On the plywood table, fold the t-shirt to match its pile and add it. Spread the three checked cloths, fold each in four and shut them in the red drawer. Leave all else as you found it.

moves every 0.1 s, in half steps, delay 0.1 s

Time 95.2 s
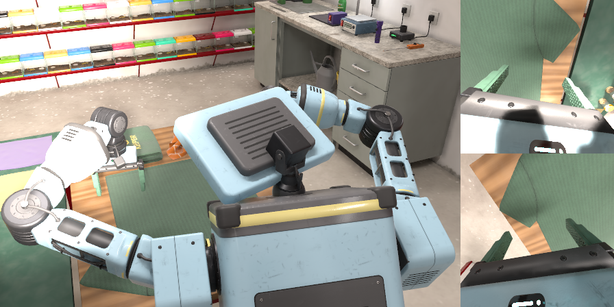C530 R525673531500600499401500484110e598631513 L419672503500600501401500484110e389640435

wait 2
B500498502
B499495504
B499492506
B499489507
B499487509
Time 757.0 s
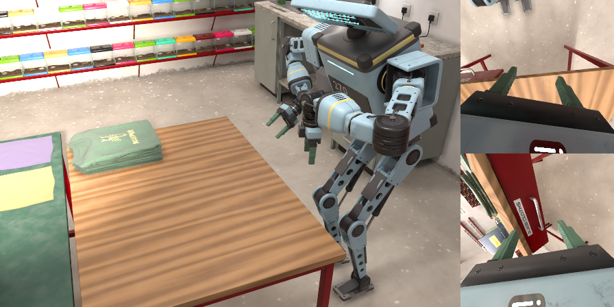C530 R547732703429556458554582519080e577655787 L566695584500600500501500400080e609640519

hold
hold
hold
hold
hold
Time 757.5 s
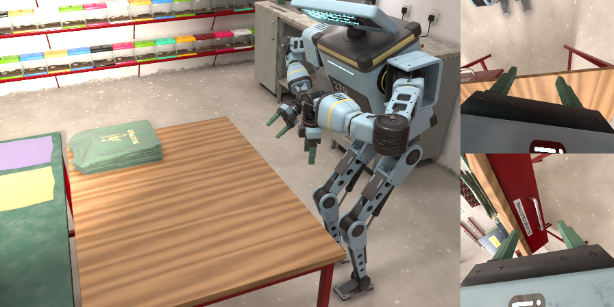C530 R547732703429556458554582519080e578655787 L566695584500600500501500400080e609640519

hold
hold
hold
hold
hold
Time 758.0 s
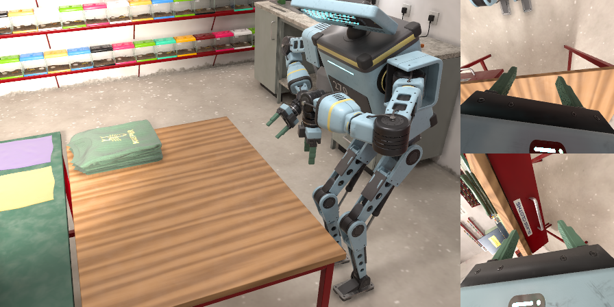C530 R547732703429556458554582519080e578655787 L566695584500600500501500400080e609640519

done
